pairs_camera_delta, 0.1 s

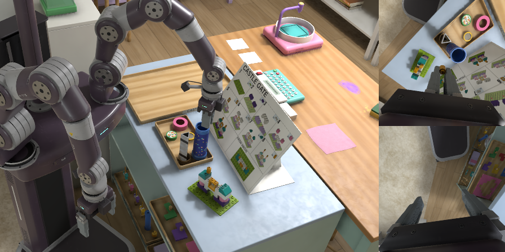R -269 277 1407, -8 73 68, 61 -50 61, 94. L 61 -14 1635, -8 72 69, 44 -60 67, 15. Base. Camera 1325, 7 -73 -68

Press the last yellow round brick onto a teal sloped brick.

L: position x=+25 y=+37 z=-33 rotation rx=-1.2 ry=+4.5 rz=+3.9 grip=-15 | base forward=+0 left=+0 turn_left=+0.0
